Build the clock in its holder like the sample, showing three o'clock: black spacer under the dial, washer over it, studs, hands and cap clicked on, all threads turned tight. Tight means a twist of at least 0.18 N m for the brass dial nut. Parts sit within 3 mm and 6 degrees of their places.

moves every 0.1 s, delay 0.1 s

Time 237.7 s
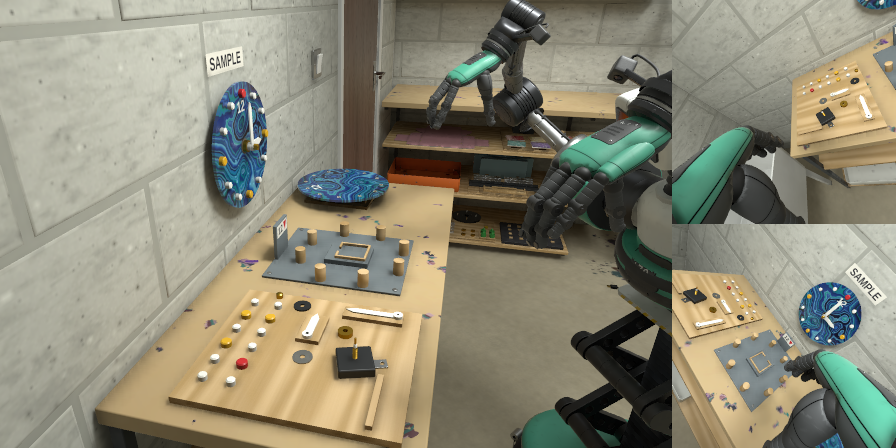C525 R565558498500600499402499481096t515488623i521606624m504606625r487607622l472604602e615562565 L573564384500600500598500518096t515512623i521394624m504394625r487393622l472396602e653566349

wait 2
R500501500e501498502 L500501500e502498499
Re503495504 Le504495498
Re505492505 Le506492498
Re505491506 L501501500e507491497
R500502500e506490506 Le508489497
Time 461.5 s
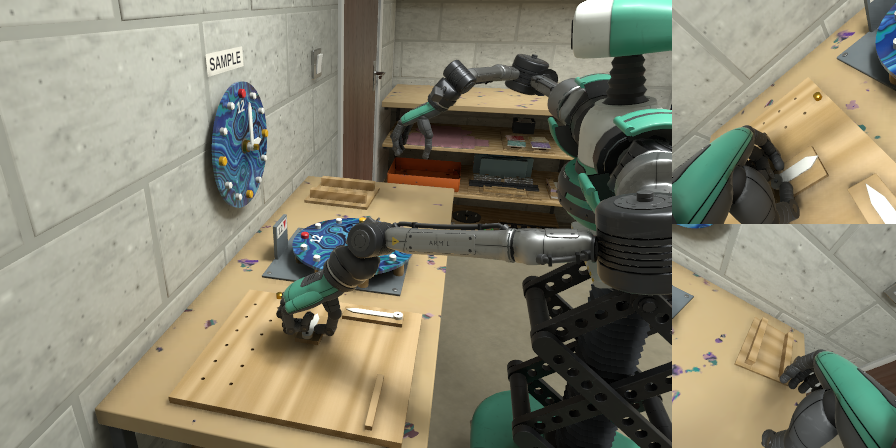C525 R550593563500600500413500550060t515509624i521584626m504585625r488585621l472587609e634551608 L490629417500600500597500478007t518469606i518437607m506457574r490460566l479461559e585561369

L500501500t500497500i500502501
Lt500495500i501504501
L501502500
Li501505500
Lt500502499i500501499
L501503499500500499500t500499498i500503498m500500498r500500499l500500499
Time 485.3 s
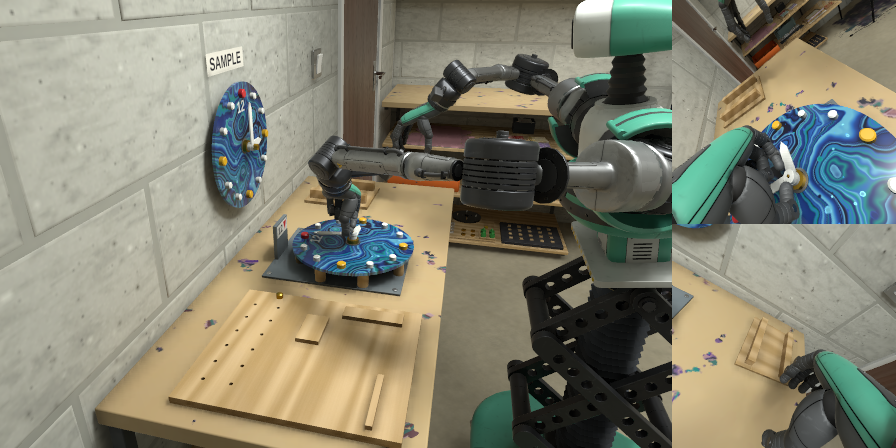C525 R550593563500600500413501550060t515509624i521584626m504585625r488585621l472587609e634551608 L509616488501600499478499402007t518469606i518437607m506457574r490460566l479461559e556555405

hold
hold
Lt500495500i501504500
hold
Lt500498500i499500500
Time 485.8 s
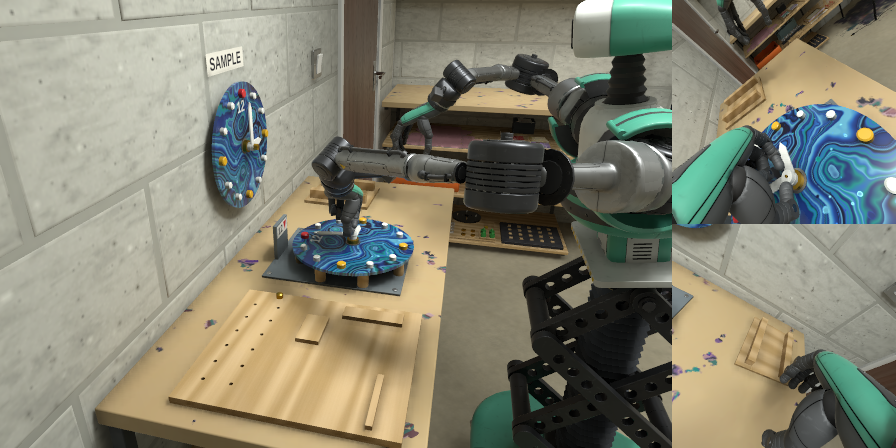C525 R550593563500600500413501550060t515509624i521584626m504585625r488585621l472587609e634551608 L509616487500600500478500402005t518468606i518438607m506457574r490460566l479461559e557555404

Lt500499499i500501499m500500499r500500499
Lt500502500i500502500m499500500r500500501
Lt500502500i500501500
Lt500498499i500503499m500500499r500500499l500500499
Lt500499500i500501500m500500501r500499500l500500501
Lt500498499i500502499m500499500r500500499l501500500
Lt500500501i500500501m500499501r500500501l501500501
Lt500499500i500501500
Lt500497499i500503499m500500498r500500498l500499498
L501500500t499500500i500501500m500500501r499500500l500499500
L501502500t500500501i500499501m500500501l500500501
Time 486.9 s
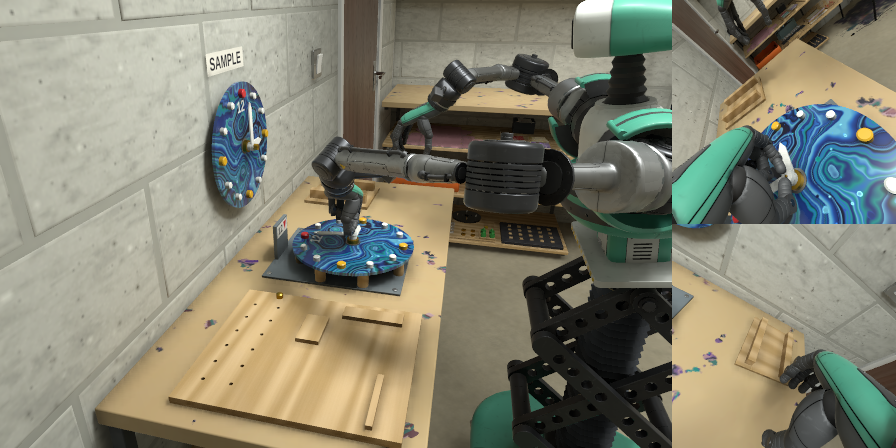C525 R550593563500600500413501550060t515509624i521584626m504585625r488585621l472587609e634551608 L509616487500600500478500402000t518463606i519443607m506456573r490460566l479461559e557555404

L500503500t500501501r500500501
L500504500
hold
hold
L500502500
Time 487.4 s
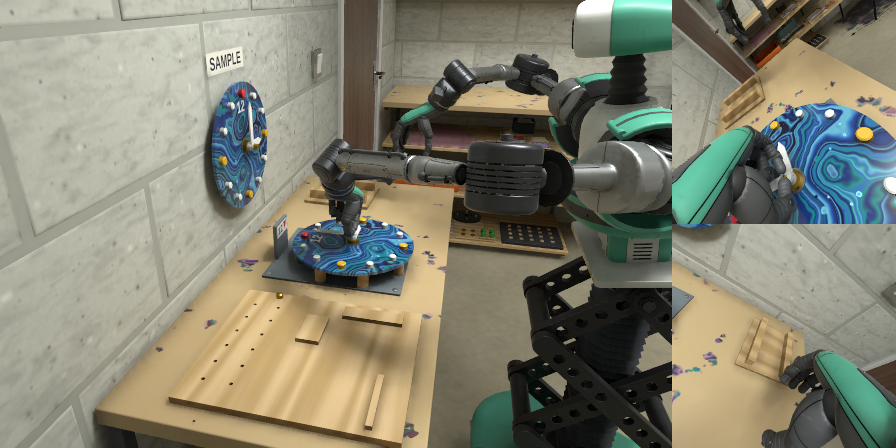C525 R550593563500600500413500550060t515509624i521584626m504585625r488585621l472587609e634551608 L509617487499600500478500402000t517463606i519443607m506456574r490460566l479461560e556556404

Li499499501
hold
L500501500t500507501i498492501
L500500500t500509502i498491501
L500499500t500509501i498491501
L500497500t500502500i499497501
L499493498500498500500t500499499i500501500e501494499
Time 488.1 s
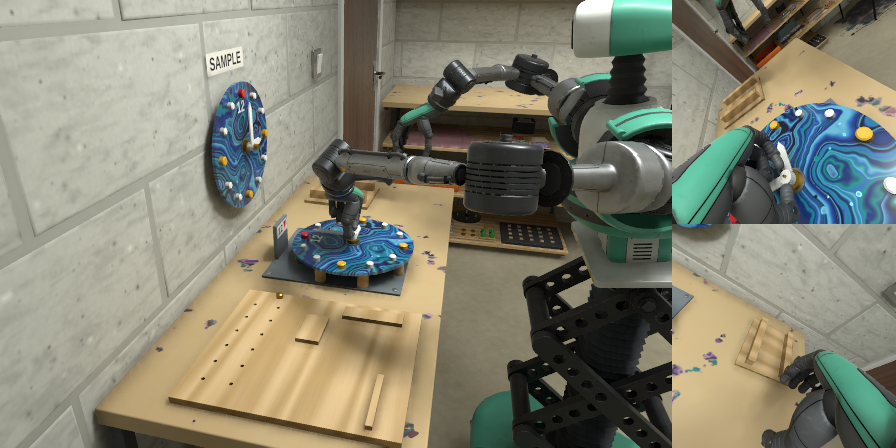C525 R550593563500600500413501550060t515509624i521584626m504585625r488585621l472587609e634551608 L509617487500600500478500402011t517472607i517434608m506456574r490460566l479461560e556556404

L496487494500496500500t500498499i500503499e503491496
L490486488500487500500e506489490
L484491481500473500500t500499500
L480497474500463500500i500501500
Re500501500 L478500472500458500500e516485478
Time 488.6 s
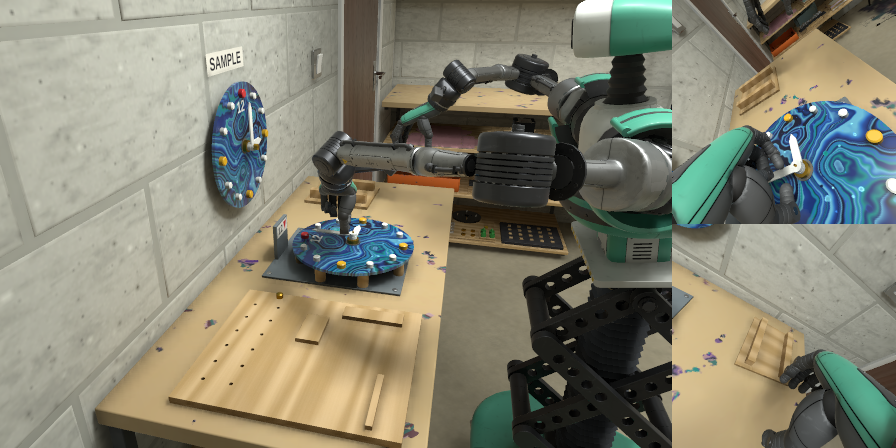C525 R550593563500600500413501550060t515509624i521584626m504585625r488585621l472587609e634551608 L505612483500600500499500400009t517470606i518436608m506456574r490460566l479461560e559551399

L477501472500457500500e514485483
L477500472499457501500e511494485
L476500471499457501500e509499487
L476501471500456501500e504504492
L476500471500456501500e501503497
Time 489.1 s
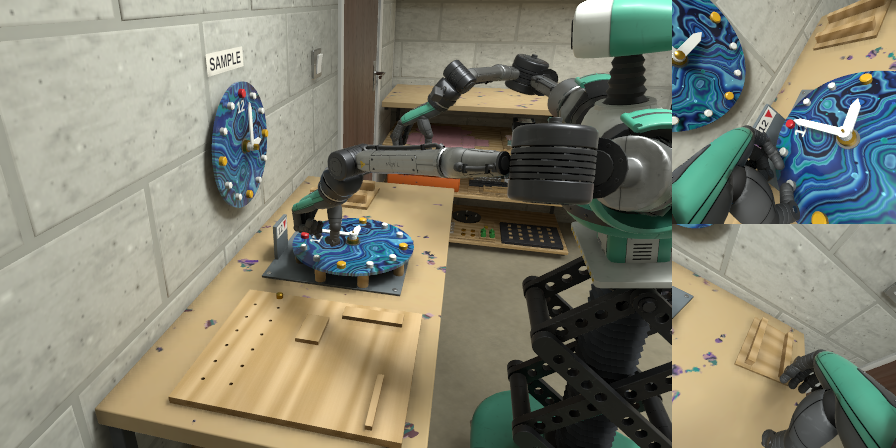C525 R550593563500600500413501550060t515509624i521584626m504585625r488585621l472587609e634551608 L493613467501600500569499428009t517470606i518436608m506456574r490460566l479461560e566547390

L476501471499456501500e497504502
L475500471499456501500e494499509
L476501471499456501500
L478507474499461501500
L482518478499471500500
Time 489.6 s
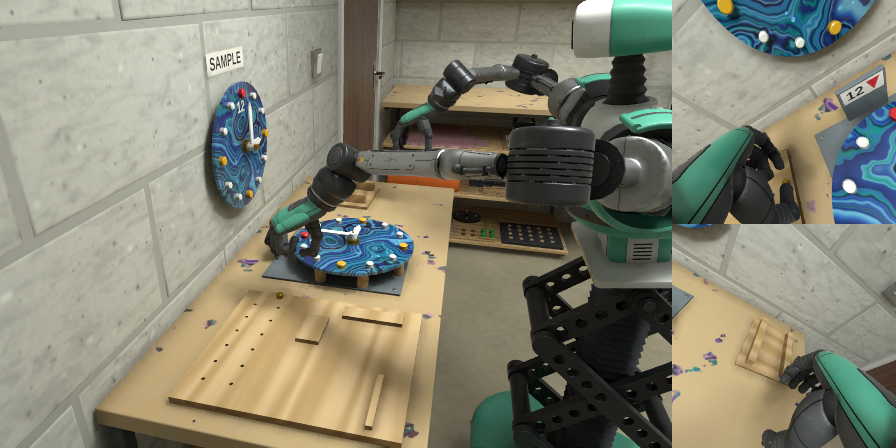C525 R550593563500600500413501550060t515509624i521584626m504585625r488585621l472587609e634551608 L481613452500600501600500499009t517470606i518436608m506456574r490460566l479461560e565547392

L488525484499482500500
L494526492499492500500
L499519498
hold
L501501500
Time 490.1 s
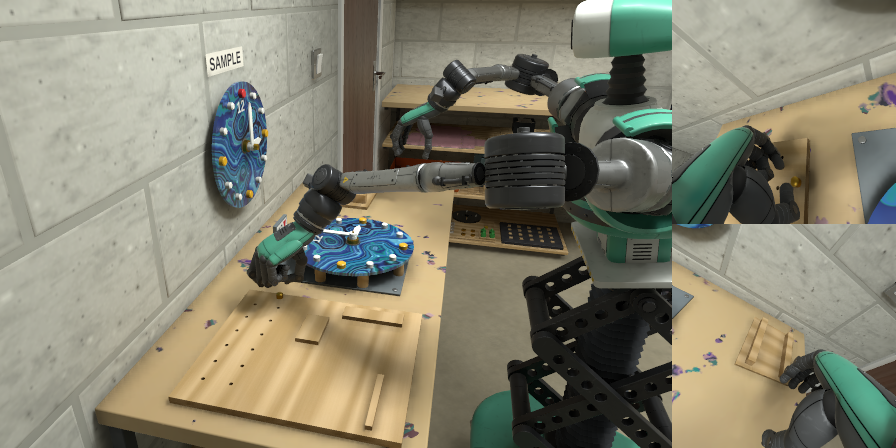C525 R550593562500600500413501550060t515509624i521584626m504585625r488585621l472587609e634551608 L475624445500600500596500528009t517470606i518436608m506456574r490460566l479461560e560552397

L500500500
L500500500
L500504500
L499512500
L499517499
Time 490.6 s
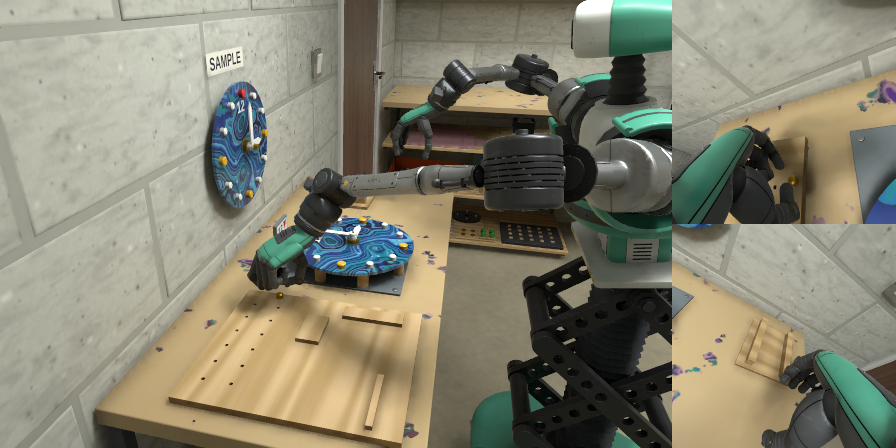C525 R550593563500600500413501550060t515509624i521584626m504585625r488585621l472587609e634551608 L475626445500600500596500528009t517470606i518436608m506456574r490460566l479461560e560552397

L500515499
L500509500
L500504500
L501502500
hold
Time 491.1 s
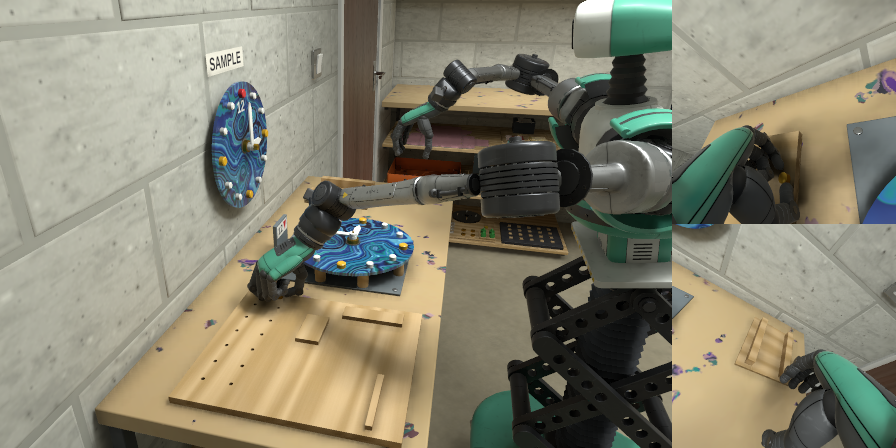C525 R550593563500600500413500550060t515509624i521584626m504585625r488585621l472587609e634551608 L475631445500600500596500528008t517470606i518437607m506456574r490460566l479461560e559555398

hold
Lt500496500i500504501
hold
Lt500496500i500505500
Li500505500
Lt500502500i500501500
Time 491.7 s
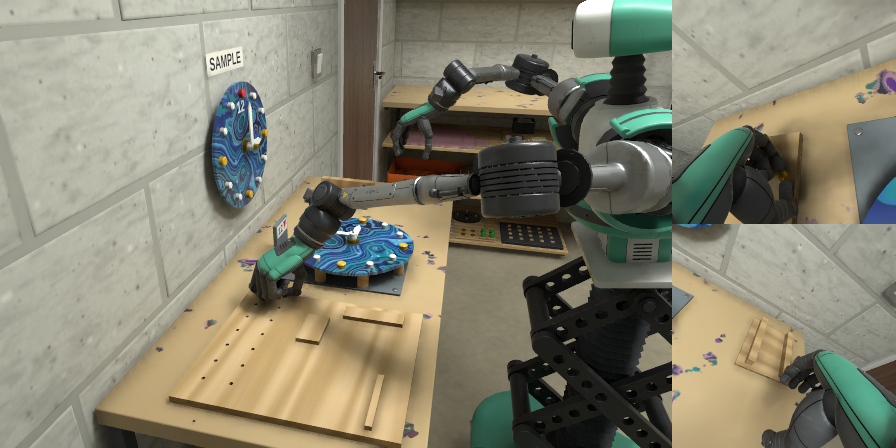C525 R550593563500600500413501550060t515509624i521584626m504585625r488585621l472587609e634551608 L474631445500600500596500528003t517466607i518440608m506456574r490460566l479461560e559555398

Lt500500499i500502499m500500499r500500499l500500499
Lt501497497i501503498m500500497r500500497l500500497
Lt501496498l501500497
L501499500t501495498i501504499m500500497r500500497l501499497
L501493500t500496499m500500497r500500497l501499497
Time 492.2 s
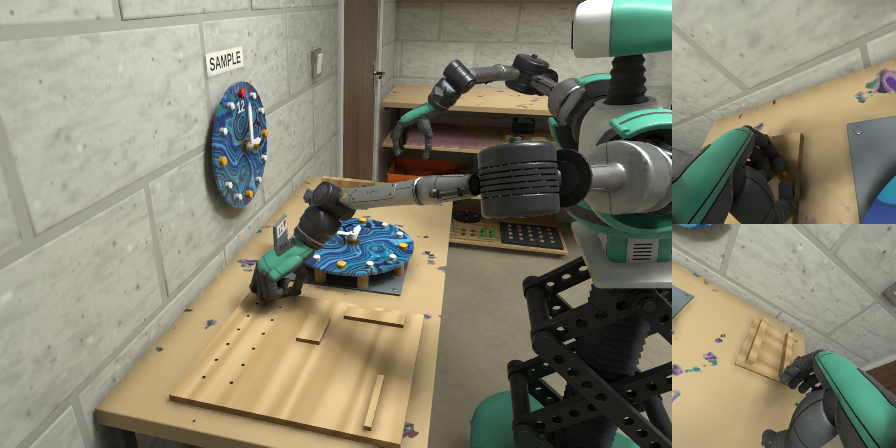C525 R550593563500600500413501550060t515509624i521584626m504585625r488585621l472587609e634551608 L475631445500600500596500528002t518466605i519442606m506456571r490460563l479461557e559555398

L500482500m500500497r500500497
L500468500t500495498i500505498m500500497r500500497l500500498
L507460508m500500497r500499497l500500498e505483497
L518460521e504481500
L529470535m500500497r500499498l500499498e502482506
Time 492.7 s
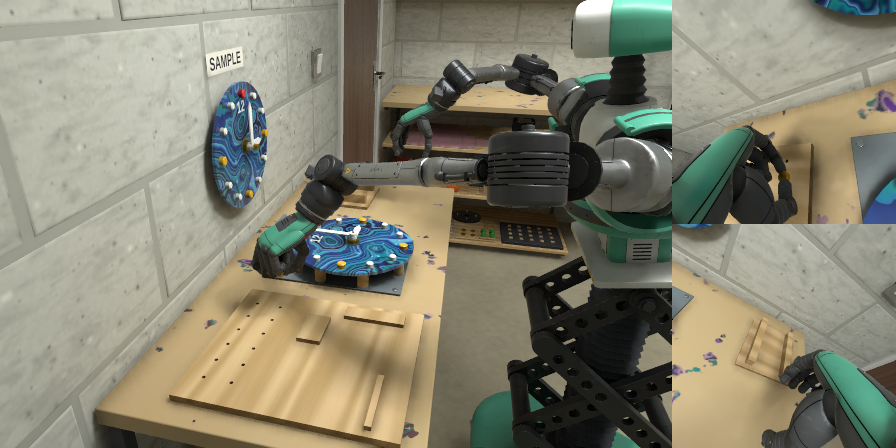C525 R550593562500600500413501550060t515509624i521584626m504585625r488585621l472587609e634551608 L477617447500600500596500528001t517466606i518442607m506456566r490459559l479460553e561550396

L537485545
L542498550
L542500552m500499498r499499499l500499499e493491521
L542501550e492490527
L541500548
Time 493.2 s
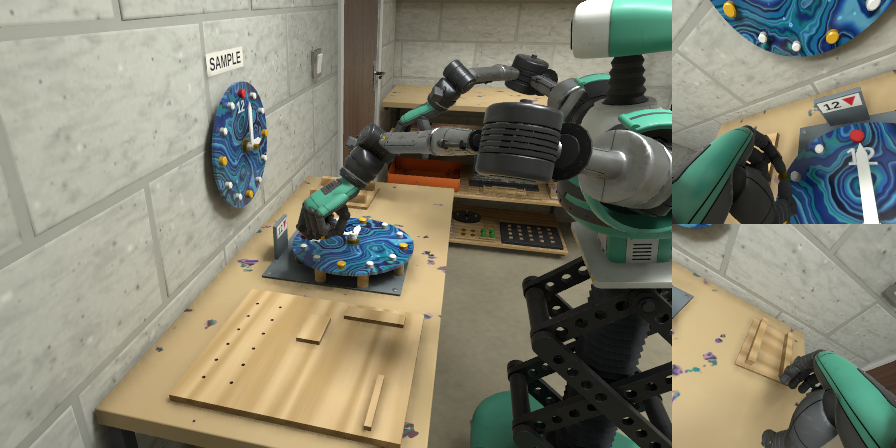C525 R550593563500600500413501550060t515509624i521584626m504585625r488585621l472587609e634551608 L497612472500600500596500528002t517465606i518442607m506455563r490458557l478458551e560544403

L533503539i501505498r500499499
L521507526
L511508513
L504505504
hold
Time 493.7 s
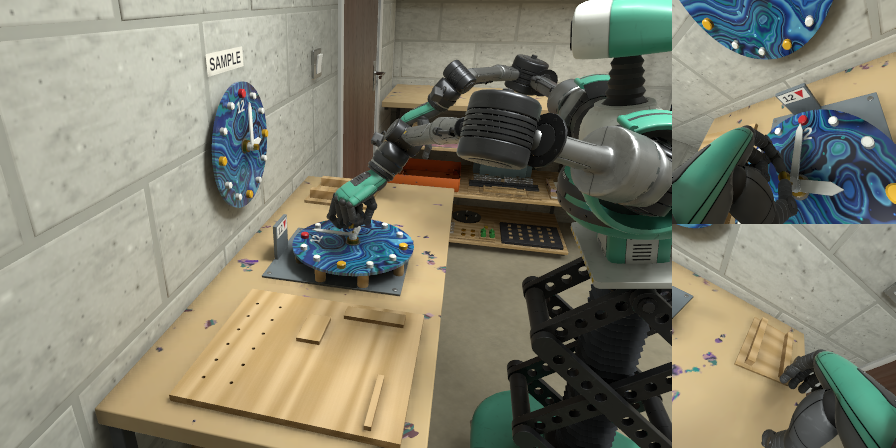C525 R550593563500600500413501550060t515509624i521584626m504585625r488585621l472587609e634552608 L510615487500600499596500528002t517465606i519442608m506455562r490457556l478458551e556543414

hold
hold
L502501499
L503502499
L503503499
L501502500
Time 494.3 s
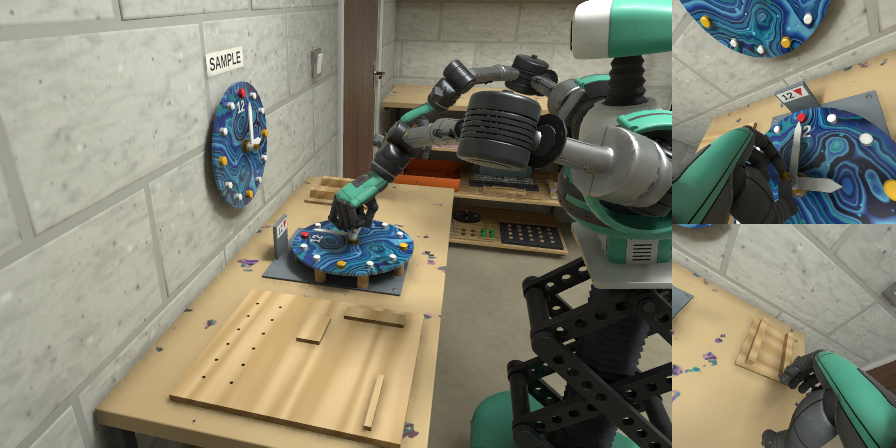C525 R550593563500600500413501550060t515509624i521584626m504585625r488585621l472587609e634552608 L510615486501600500596500528002t517465606i519442608m506455562r490457556l478458551e556543414

L500503500
L500504500
hold
L500501500
hold
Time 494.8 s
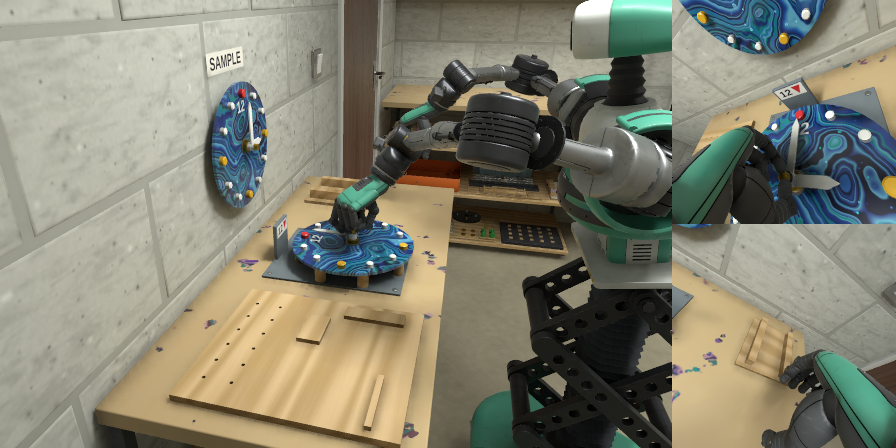C525 R550593563500600500413501550060t515509624i521584626m504585625r488585621l472587609e634552608 L510617486501600500596500528002t517466606i519442608m506455562r490457556l478458551e556544414

hold
Lt501497499i501504498
Lt500499500i500501500
Lt500501500i500499500
Lt500501500i500499500
Lt500502500i500498500
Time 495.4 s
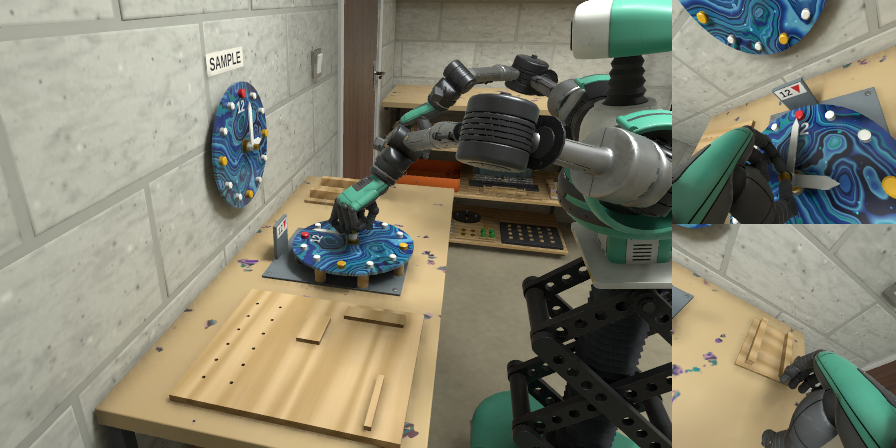C525 R550593563500600500413501550060t515509624i521584626m504585625r488585621l472587609e634552608 L510617486500600500596500528004t518467606i518441608m506455562r490457556l478458551e556544414

Lt500503500i500498500
Li500498500
Lt500501500i499497500m500501503r500501502l500501501
Lm500501507r500503503l501503503
Lm500502507r500502506l500501504
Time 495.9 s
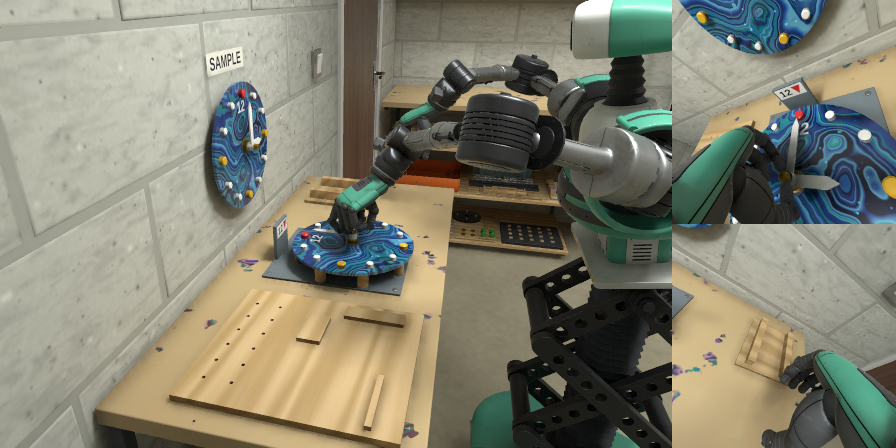C525 R550593563500600500413501550060t515509624i521584626m504585625r488585621l472587609e634552608 L510617486501600500596500528008t518470606i518438608m506456564r490458557l478459552e556544414

L500498500m500500506r500501504l500501503
L501493500500500501500m500500505r500500503l500499504
L501489499m500500502r500500502e503492498
L501491499m500500502r500500502l500500502
Lr500500502l500500501
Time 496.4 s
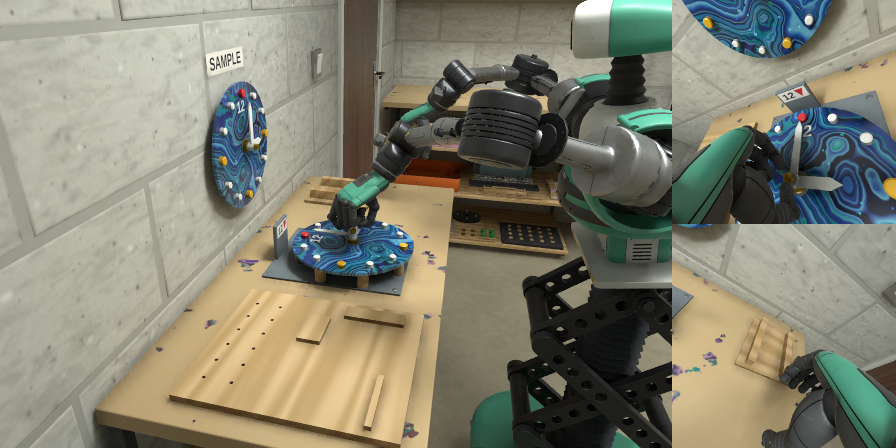C525 R550593563500600500413501550060t515509624i521584626m504585625r488585621l472587609e634551608 L510614486499600500596501528008t518469606i518437608m506457573r490460563l478459557e556542414

Lr500500502
Lr500500502l501500501
Lt500497500i500503500l501501502
Lt500495500i501505500
Li501505500
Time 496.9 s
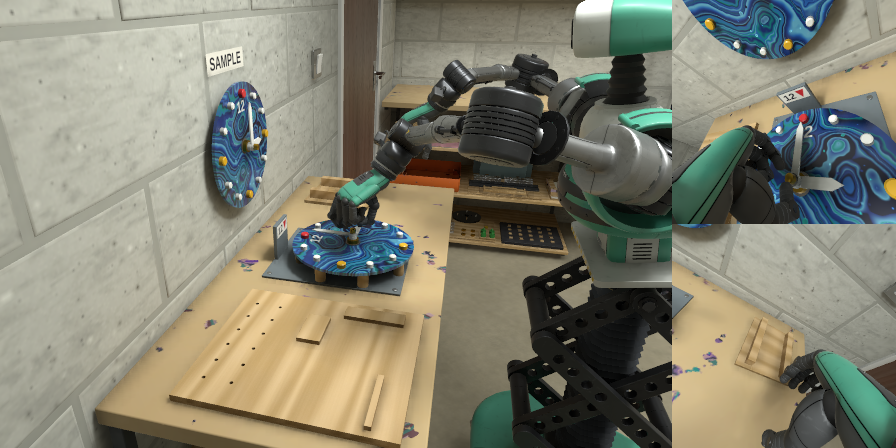C525 R550593563500600500413501550060t515509624i521584626m504585625r488585621l472587609e634551608 L511614486500600500596500528006t518468606i518438608m506457574r490460566l479460559e557542414

Li501505500
Li500505500
Lt500499500i500505500
Lt500498500i501505499
Lt500497500
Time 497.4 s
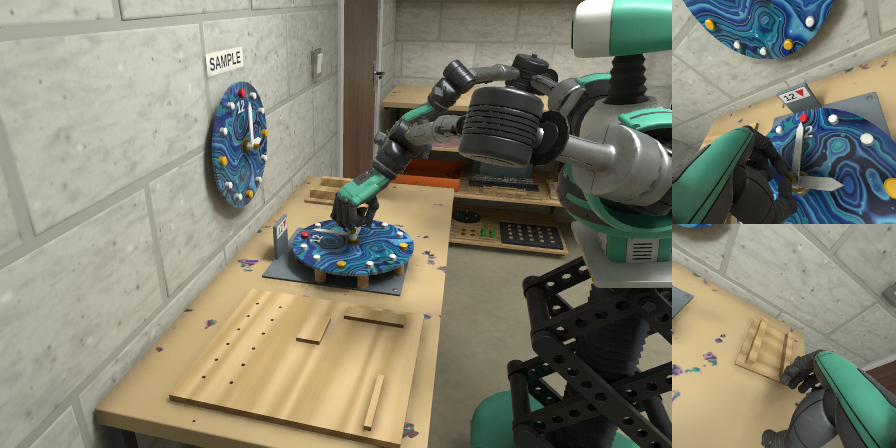C525 R550593563500600500413501550060t515509624i521584626m504585625r488585621l472587609e634551608 L511614486500600500596500528000t518464606i519446608m506457574r490460566l479461560e557542414

Lt500497500
Lt500496500i500501500
L500500500t500496500
L500503500t500498500
L500507501t500498498i500503498m500500499r500499499l500500499
L500509501m500500497r500499498l500500497
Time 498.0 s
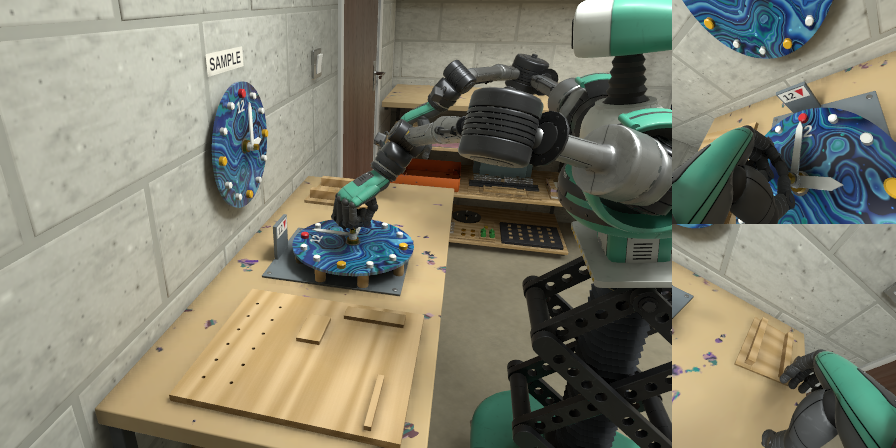C525 R550593563500600500413501550060t515509624i521584626m504585625r488585621l472587609e634551608 L510615486500600500596501528000t517460607i519448608m506457574r490460566l479461560e557542414

L500511500t501495498i501506498r500500497
L501513500500500499500t501493497i501508497m500500497r500500497l501500497
L501516500m500500497r500500497
Lm500500497r500500497l501499498
Li498505499m500500497r500500497l500500498
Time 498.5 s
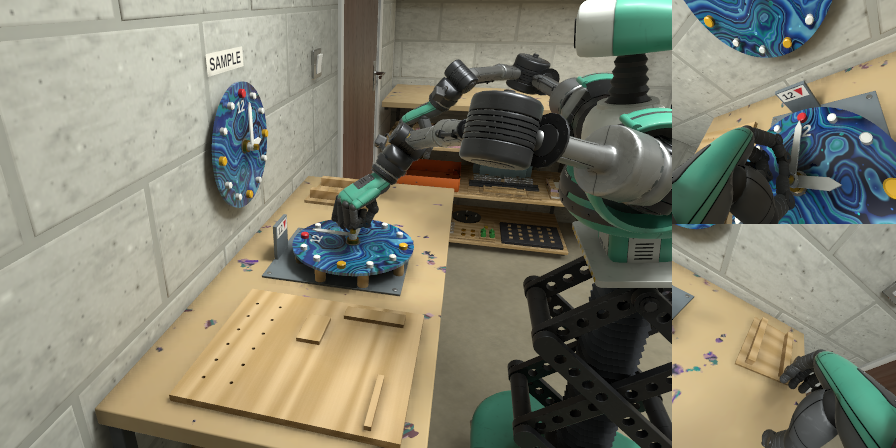C525 R550593562500600500413500550060t515509624i521584626m504585625r488585621l472587609e634551608 L510616486498600500596501528000t517460604i523451605m506457569r490460561l479460556e556543414

Lm500500497l500500498
Li498504500m500500497r500499497l500500498
L500513500r500500498
L500504499t501501502i497498502m500500501r500500501l500500501
L501493499t501514505i496484504m500500506r500502503l501502503
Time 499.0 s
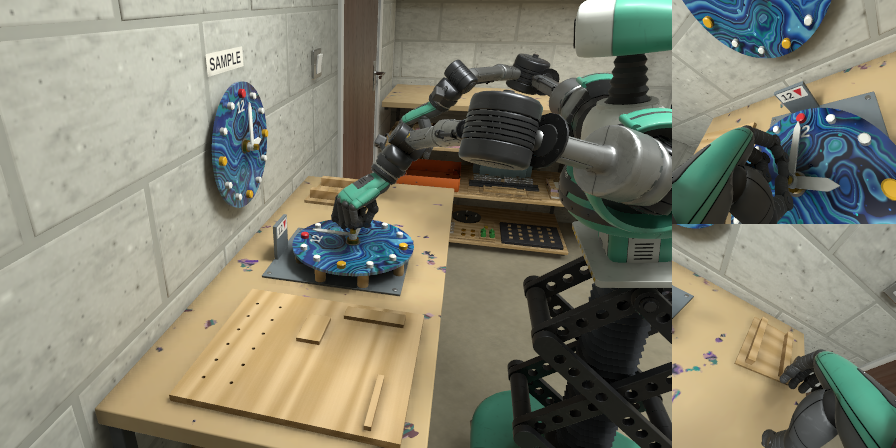C525 R550593563500600500413500550060t515509624i521584626m504585625r488585621l472587609e634551608 L510616487499600500596501528000t516460604i522451605m507457565r490460558l479460553e556543414

L501478497t500524505i496473504m500500509r500500505l500501505e505488497
L501464494500501500500t499522502i496475502r500500504
L506465482500505500500t499513500l500500503
L510473468500510500500r500500502
L511483454500515500500r500500502l500500502
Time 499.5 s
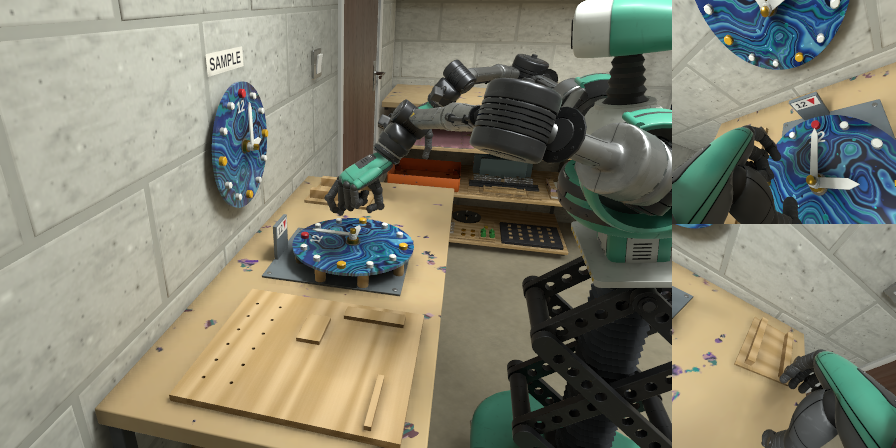C525 R550593563500600500413501550060t515509624i521584626m504585625r488585621l472587609e634551608 L512603482500600500597500523031t516485609i516421609m507457574r491460564l479461558e559538409

L513489446500518500500e536511434
L515492442500519499500r499500501
L516492442500520499500
L516492442499520499500
L515492443499520499500
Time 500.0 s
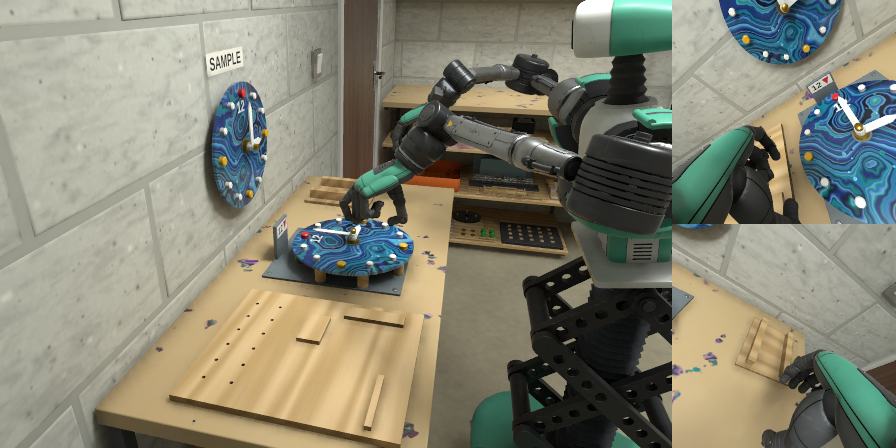C525 R550593562500600500413501550060t515509624i521584626m504585625r488585621l472587609e634551608 L520597453500600501599500489032t515485609i516421609m506457574r490460566l478461560e580547376

L514493446499519499500
L513494451500517499500
L510495462500513500500
L506497475499509500500
L503499488
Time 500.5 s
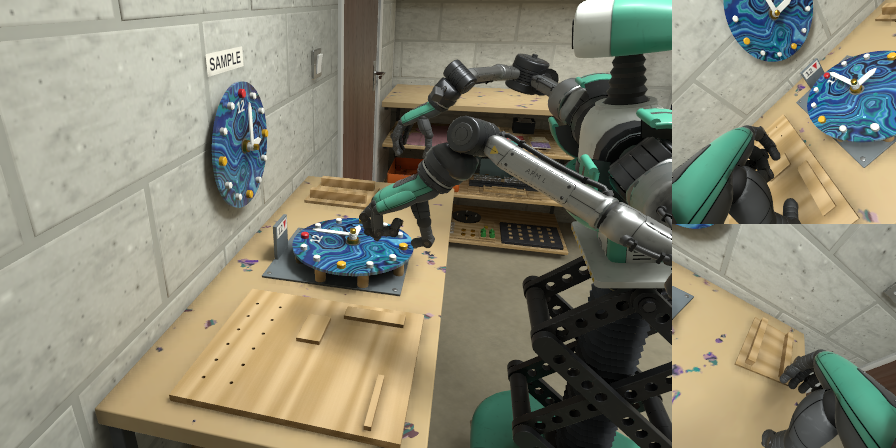C525 R550593562500600500413501550060t515509624i521584626m504585625r488585621l472587609e634551608 L526593429499600501592501461032t515485609i516421609m506457574r490460566l478461560e605568360

hold
hold
L500500500
hold
hold
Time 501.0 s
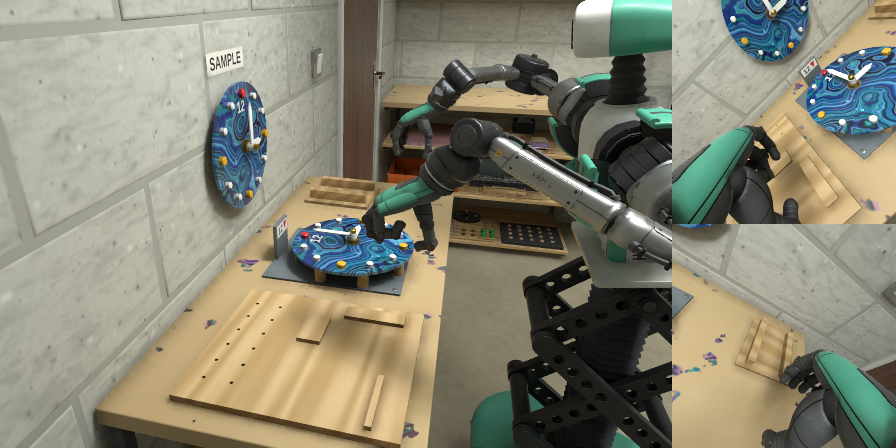C525 R550593563500600500413501550060t515509624i521584626m504585625r488585621l472587609e634551608 L526593427500600500591500459032t515485609i516421609m506457574r490460566l478461560e607569360

hold
hold
hold
hold
hold
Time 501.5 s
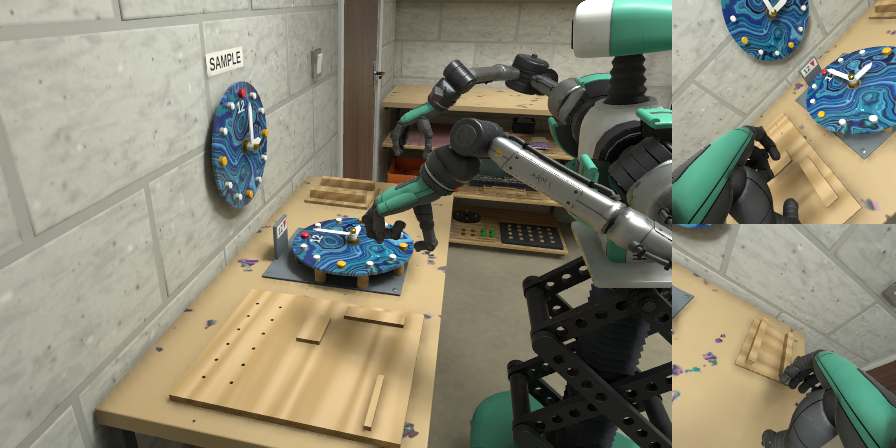C525 R550593563500600500413501550060t515509624i521584626m504585625r488585621l472587609e634551608 L526593427500600500591500459032t515485609i516421609m506457574r490460566l478461560e607569360

done
